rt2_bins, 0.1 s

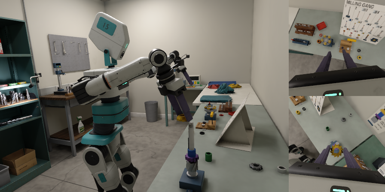R 541 -414 1094, 33 24 -91, 58 -82 0, 57. L 570 381 1120, 47 7 -88, 14 -99 0, 48. Base. Camera 570 -1163 1325, -24 95 -19, 97 23 -7

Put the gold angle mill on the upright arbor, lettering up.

0 134 132 125 128 128 128 161 128 128 128 128 128 128 160 128 128 128
